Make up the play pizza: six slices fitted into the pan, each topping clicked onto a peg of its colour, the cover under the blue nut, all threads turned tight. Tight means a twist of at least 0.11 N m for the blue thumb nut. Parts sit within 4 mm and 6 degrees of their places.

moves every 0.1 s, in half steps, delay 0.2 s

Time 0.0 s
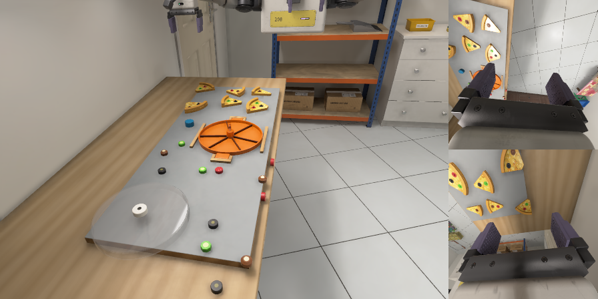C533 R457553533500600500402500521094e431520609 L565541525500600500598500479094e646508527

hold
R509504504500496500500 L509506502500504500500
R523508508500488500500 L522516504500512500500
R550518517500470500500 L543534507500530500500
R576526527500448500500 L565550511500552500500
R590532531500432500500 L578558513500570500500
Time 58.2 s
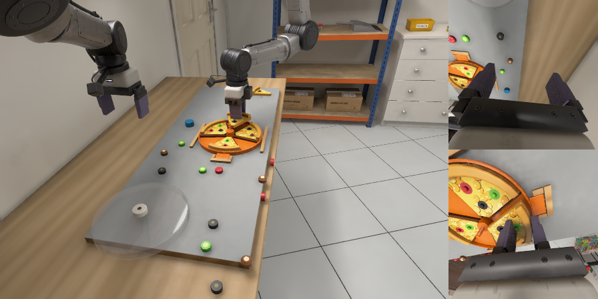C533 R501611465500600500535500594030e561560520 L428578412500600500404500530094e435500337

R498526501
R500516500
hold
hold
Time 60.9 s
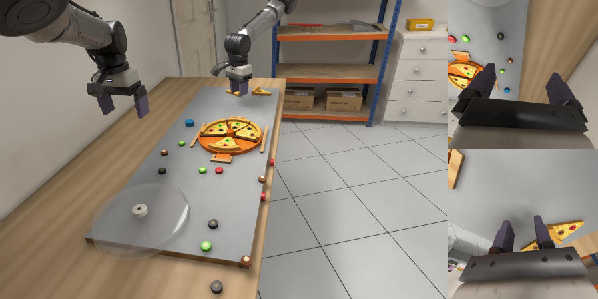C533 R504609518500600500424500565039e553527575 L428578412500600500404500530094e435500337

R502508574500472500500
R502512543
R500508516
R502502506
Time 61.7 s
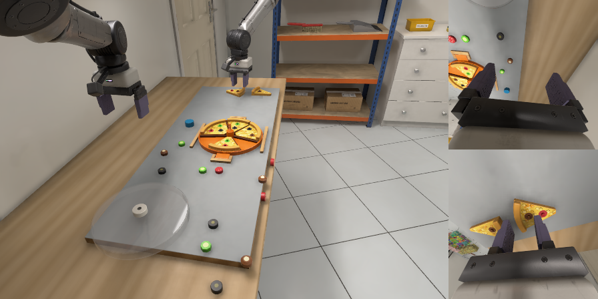C533 R505611538500600500408500540039e554516583 L428578412500600500404500530094e435500337

hold
R500514500
R502526499500498500500
R502532499
R502530501
R501518502
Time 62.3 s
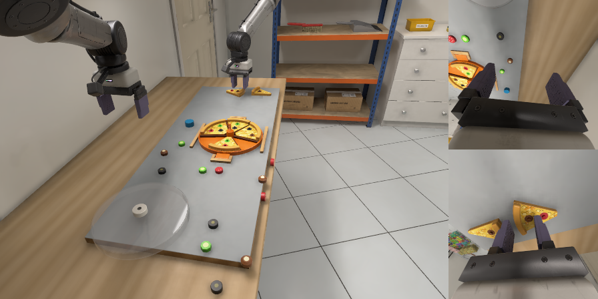C533 R505614538500600500408500539039e554517582 L428578412500600500404500530094e435500337

hold
hold
R500500500502500499479
hold
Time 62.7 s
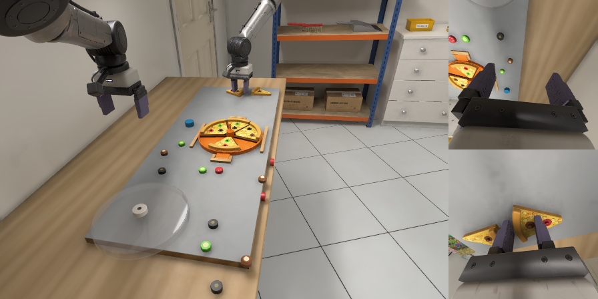C533 R506618538500600500408500539039e553520580 L428578412500600500404500530094e435500337

R500500500500500500500
hold
hold
hold
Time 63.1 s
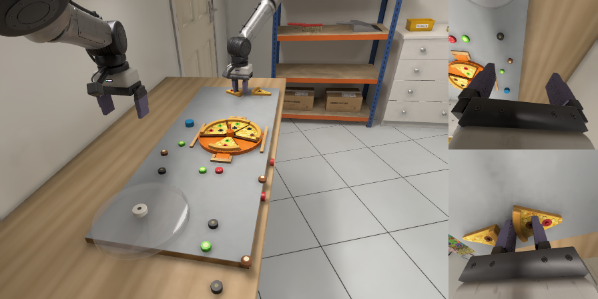C533 R506618538500600500408500539030e553520580 L428578412500600500404500530094e435500337

hold
hold
R499484498
R498466492500502500500
R491450467500516500500
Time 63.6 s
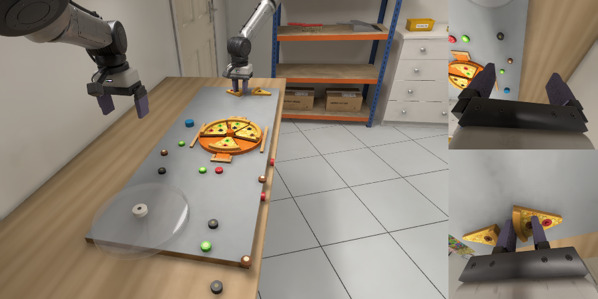C533 R506617538500600500408500539030e553519581 L428578412500600500404500530094e435500337

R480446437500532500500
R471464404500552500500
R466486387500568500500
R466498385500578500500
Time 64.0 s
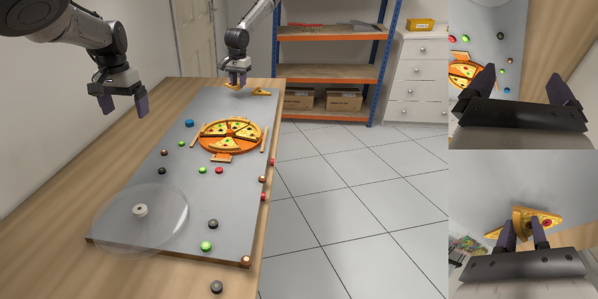C533 R502607526500600500419500559030e553523578 L428578413500600500404500530094e435500337

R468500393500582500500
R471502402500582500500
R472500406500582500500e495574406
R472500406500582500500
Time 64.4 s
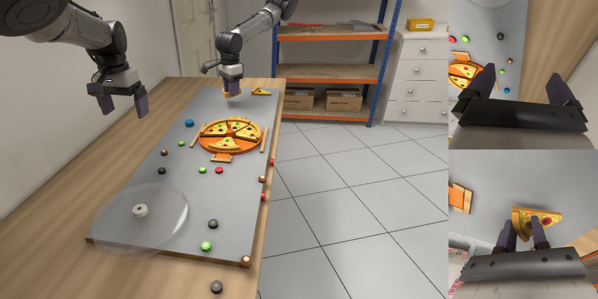C533 R495606506500600500459500591030e551539565 L428578412500600500404500530094e435500337

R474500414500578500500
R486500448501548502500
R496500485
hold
